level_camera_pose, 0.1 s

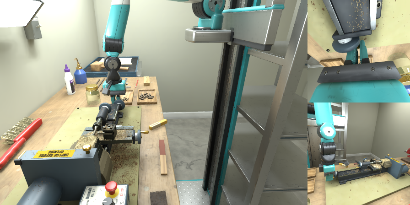R -175 355 783, 1 100 0, -100 1 -5, 10. Camera 385, 0 41 91, 100 0 0
R456589446501600500400501495010

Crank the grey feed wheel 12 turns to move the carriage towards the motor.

R460591446500600500400500495008
